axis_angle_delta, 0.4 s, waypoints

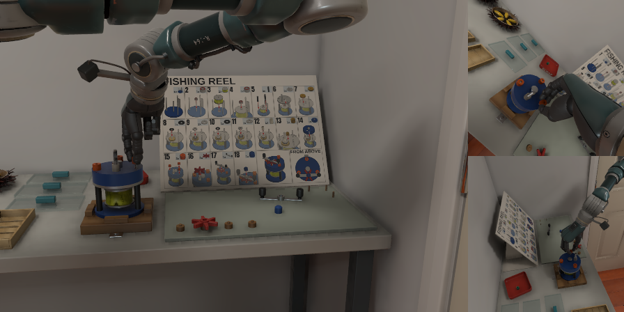R 488 -252 138, 0 1 -100, 97 26 0, 8, tips 15 36 124, 23 58 125, 6 58 125, -10 42 57, -22 41 52. Base. Camera -369 -321 361, 96 -14 -26, -14 -99 1

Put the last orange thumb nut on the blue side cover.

position: 0.1 0.1 -0.1; gripper: 0.0; thumb: 0.1 0.7 -0.2; index: -0.1 -0.3 -0.1; middle: 0.0 -0.3 -0.2; ring: 0.0 0.0 0.0; little: 0.0 0.0 0.0
base: 0.0 0.0 0.0
